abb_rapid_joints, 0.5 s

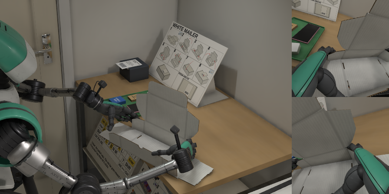R joints 52 18 5 68 71 -87 7, 634 -185 870, -25 82 -51, 97 25 -7, 96, tips 21 -37 106, 22 130 107, 4 131 108, -13 131 104, -31 125 83. L joints 54 38 -52 124 25 -73 114, 533 4 877, 23 -73 -65, -87 -45 19, 96, tips 16 36 106, 21 -130 107, 4 -130 108, -13 -131 104, -30 -123 85. Torso joints 166. Base. Camera -12 -1390 1834, 36 80 -48, 92 -40 2
T_ROB_R: MoveAbsJ [52.1,17.5,4.8,68.4,71.2,-86.9,7.4], vmax, fine, tool0;
T_ROB_R: g_MoveTo 96.0;
T_ROB_R: Set_thumb [20.6,-37.3,105.6];
T_ROB_R: Set_index [21.5,129.7,107.1];
T_ROB_R: Set_middle [3.8,130.7,108.0];
T_ROB_R: Set_ring [-12.7,130.5,104.0];
T_ROB_R: Set_little [-30.8,124.7,83.5];
T_ROB_L: MoveAbsJ [53.8,38.1,-51.9,124.3,25.5,-73.1,114.4], vmax, fine, tool0;
T_ROB_L: g_MoveTo 96.0;
T_ROB_L: Set_thumb [15.7,36.4,106.2];
T_ROB_L: Set_index [21.2,-130.0,107.2];
T_ROB_L: Set_middle [4.3,-130.4,107.8];
T_ROB_L: Set_ring [-12.7,-130.8,104.1];
T_ROB_L: Set_little [-30.1,-123.4,85.5];
Set_torso [166.1];
Set_base [0.0,0.0,0.0];

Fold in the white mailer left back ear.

T_ROB_R: MoveAbsJ [51.0,16.8,5.5,68.2,71.7,-85.3,4.5], vmax, fine, tool0;
T_ROB_R: g_MoveTo 95.6;
T_ROB_R: Set_thumb [0.9,-31.9,107.9];
T_ROB_R: Set_index [22.0,128.7,107.6];
T_ROB_R: Set_middle [3.8,130.6,108.1];
T_ROB_R: Set_ring [-11.9,130.5,103.8];
T_ROB_R: Set_little [-30.9,125.0,82.9];
T_ROB_L: MoveAbsJ [54.5,37.8,-59.2,125.5,14.3,-74.6,111.9], vmax, fine, tool0;
T_ROB_L: Set_thumb [15.6,32.2,110.6];
T_ROB_L: Set_index [21.2,-128.6,107.6];
T_ROB_L: Set_middle [4.3,-117.7,118.5];
T_ROB_L: Set_ring [-12.6,-119.2,114.8];
T_ROB_L: Set_little [-27.8,-110.5,97.6];
Set_torso [164.7];
